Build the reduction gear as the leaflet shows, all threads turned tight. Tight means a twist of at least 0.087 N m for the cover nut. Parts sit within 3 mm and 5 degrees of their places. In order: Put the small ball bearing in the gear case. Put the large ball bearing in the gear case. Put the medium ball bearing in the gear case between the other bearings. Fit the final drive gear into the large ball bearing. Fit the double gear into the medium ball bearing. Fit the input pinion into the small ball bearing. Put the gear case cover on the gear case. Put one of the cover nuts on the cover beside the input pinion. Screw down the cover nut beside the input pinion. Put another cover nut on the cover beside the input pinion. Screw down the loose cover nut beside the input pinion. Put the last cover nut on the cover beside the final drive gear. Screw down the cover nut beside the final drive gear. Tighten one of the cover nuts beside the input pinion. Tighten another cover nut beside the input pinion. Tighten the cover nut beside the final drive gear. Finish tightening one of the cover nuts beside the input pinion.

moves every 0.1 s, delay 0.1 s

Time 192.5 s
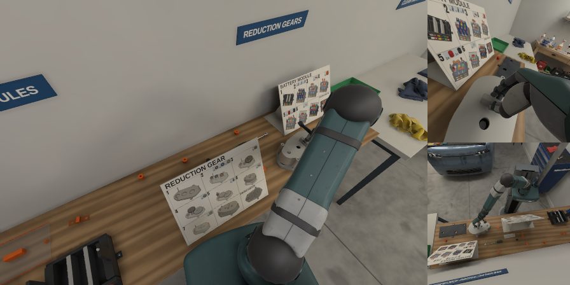C550 R613686405482593533588499548010t516531624i525556626m508556625e567569326 E483550

R500504499
R500503499
R500502499
R500503499i496485494
R500503499
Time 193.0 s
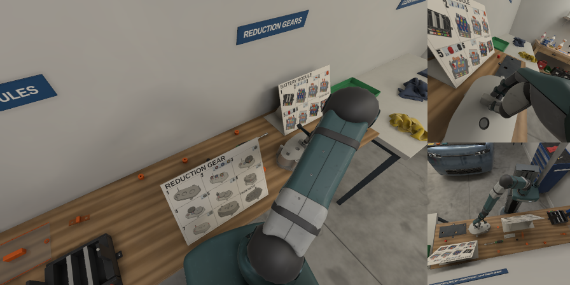C550 R613690405483593533588499548010t516531624i525555626m508556625e568571328 E483550

R500503499
hold
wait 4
R501497499
hold
hold
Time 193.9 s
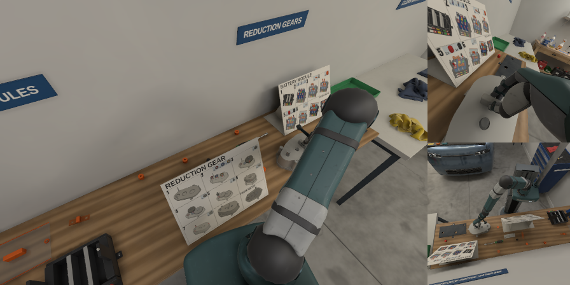C550 R613691405483593533587499548010t516530624i524555626m508555625e569572328 E483550

hold
R500497499
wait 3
R500500499500500500500t504526490i498490496m497488494
Rt501508498i499497499m499497499
Rt500499500i500501500m501501500
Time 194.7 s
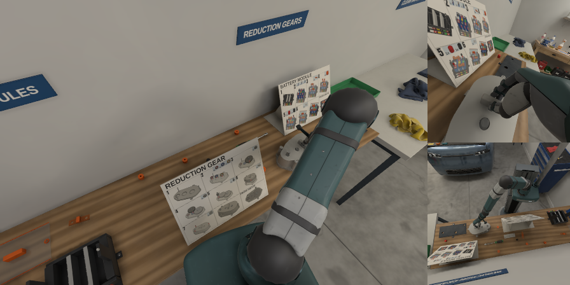C550 R613691405483593533587499549010t516530624i524555626m507555625e569572329 E483550

Rt500497500i500503500m501503500
R500500499t501497500i500505500m501504500
hold
hold
Rt500502500i500504500m500503500
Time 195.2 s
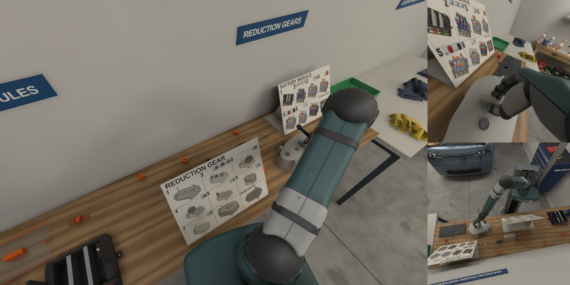C550 R613690405483593533587499548019t516526624i524560626m508560625e569572329 E483550

Rt499504500m499502500
Rt499505500i500502499
Rm499501500
Rt499504500
hold
Rt500504499
R501499500t500504499
R501496500t500504499
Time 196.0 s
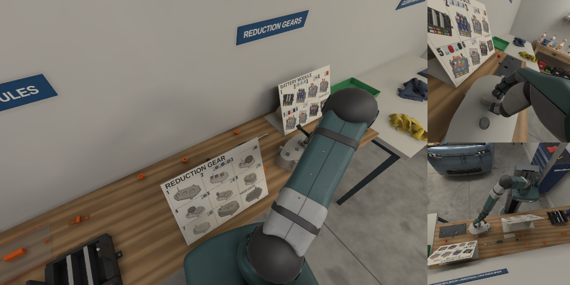C550 R613690405483593533587499548019t515529625i524563625m507562625e569572329 E483550

R501491500t500505499
R500485500
R500481500
R500482500t500502499
R500488500t500499500i500499500
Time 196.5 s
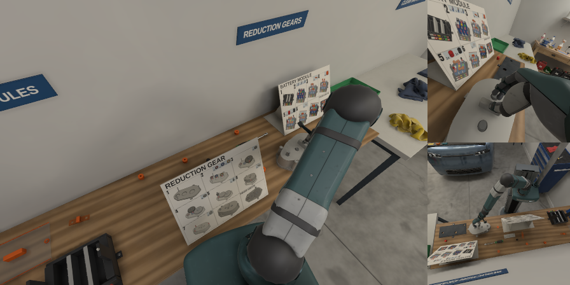C550 R613685405483593533587499548015t515533624i524563625m507562625e567568327 E483550

Rt500498500
hold
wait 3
R501501500
hold
hold
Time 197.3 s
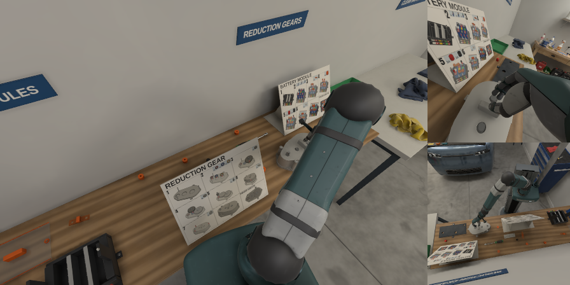C550 R613682405483593533587499548015t515532624i524562625m507562625e566567325 E483550

hold
Ri500501500
Rt500494502i500508502m499496497
Rt499480503i498522503m498485484
Rt500468502i494534501m498482467
Rt500464498i494533498m500485459
Rt501473496i495523496m501496470
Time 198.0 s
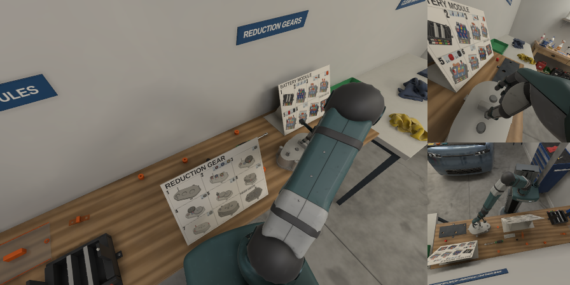C550 R613682405483593533587499548044t515509627i521589628m505545601e567567325 E483550

Ri495511496m501499484
Ri497505498m501499494
Ri498502499m500500495
hold
hold
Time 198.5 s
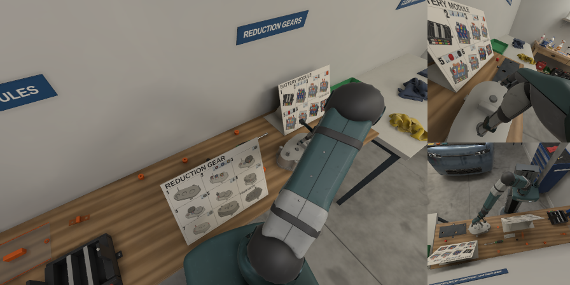C550 R613682405483593533587499548071t515488623i515606624m506543576e567567325 E483550

hold
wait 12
R495497501497496499500t500504501i500496501
R491494502493491497500t500515501i500483499
R487493503491487495500t500515500i500483498
R486496503490485494500t500513497i500486493
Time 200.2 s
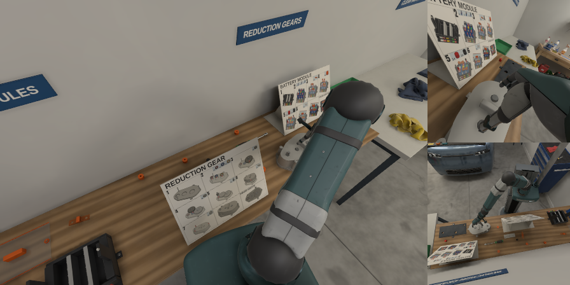C550 R611681405483595526583500555057t516497625i515594625m506543575e565566325 E483550

R485498503490485495500t500509492i501487484
R485498503490485495500t500512484i501489486
R485498503491484495500t500510485i501490490
R485499502491484495500t501511489i501491497
R486500502491484495500t501511496i501489500
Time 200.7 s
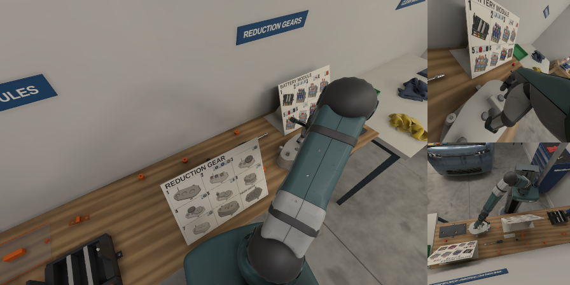C550 R603680406488599504565504576029t516515609i516575608m506543575e562564326 E483550

R486501502491484496500t501511499i500495500
R485501502491484496500t501509500i501495500
R485501502491484496500t499498499i500498499m500500499
R485501501491484496500t500501498i502492497m500500497
R485503501491484496500t500499500i500498500m500501500
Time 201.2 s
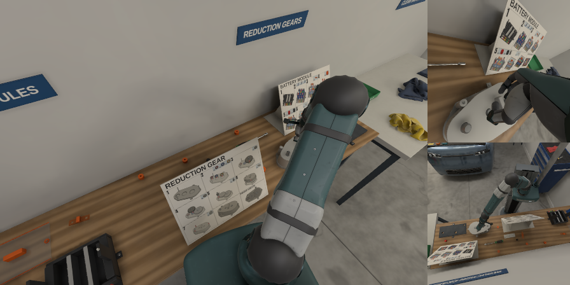C550 R597680406498599486541514590014t517526606i517566607m506543574e559565328 E483550

R485503501492484497500t501502501m500500501
R485503500492483497500t500503501
R485503500492483497500t501506498i501495498m500500499
R485503500492483497500t500502500i500501500m500501500
R485503500492483498500i500501500
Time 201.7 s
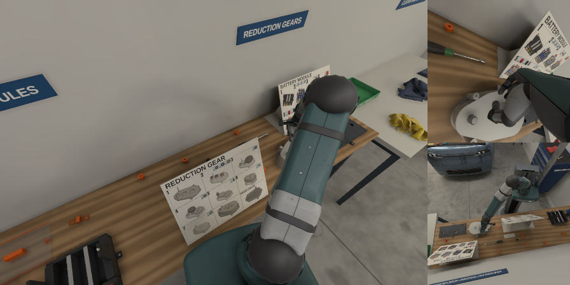C550 R590682406510596473513526596008t518530606i518562607m506543573e556566331 E483550

R485504499492483498500t500499501i499503501m500500501
R486504499493483498500
R485504499493483498500
R485504499493483498500
R486504499493483499500
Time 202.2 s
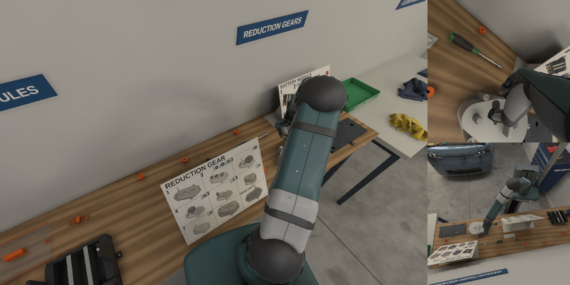C550 R582684405524591465485539591010t518529607i518564608m506544574e553568334 E483550

R486503499493483499500
R486503499493483499500
R486504499493482499500
R486504498493482499500
R486504498493483500500
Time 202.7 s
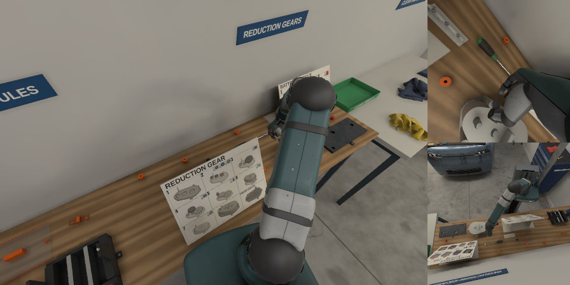C550 R576686404538585464459550576010t518529607i518564608m506544574e550570337 E483550

R486503498494483500500
R486504498494482500500
R486504498494482500500
R486504498494482500500
R487503498494483501500
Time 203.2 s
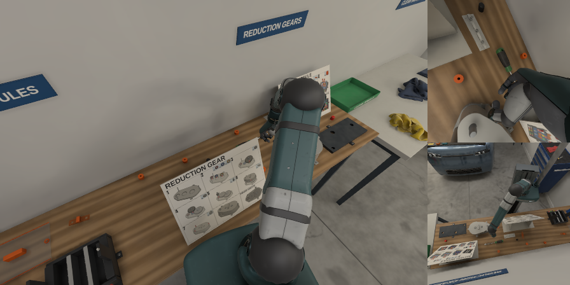C550 R569687403549581469438558553010t518529607i518564608m506544574e546573340 E483550

R486503498493483501500
R486504498494482501500
R487504497494482501500
R487503497494482502500
R487503498494482502500
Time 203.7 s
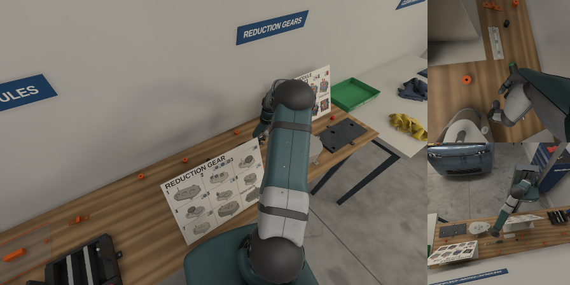C550 R562689402556579477424561524010t518529607i518564608m506544574e543575342 E483550

R487504498494483502500
R487504497494483502500
R487503497494482503500
R487503498494482503500
R487503498494483503500
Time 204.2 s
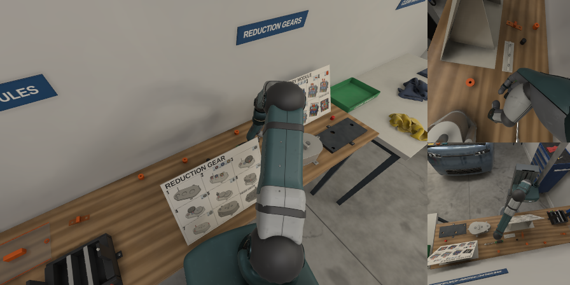C550 R555691402559580488419558492010t518529607i518564608m506544574e539578344 E483550

R488504497494483503500
R488503498494482504500
R488503498494482504500
R488503497494483504500
R488504497494483504500
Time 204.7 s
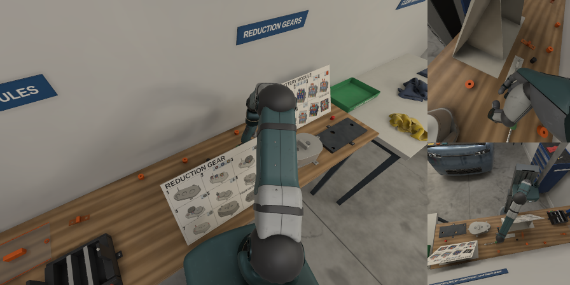C550 R549693401555583497423550460010t518529607i518564608m506544574e535581347 E483550

R487503498494483505500
R488503498494483505500
R488503497494483505500
R488503497494483506500
R488503498494483506500
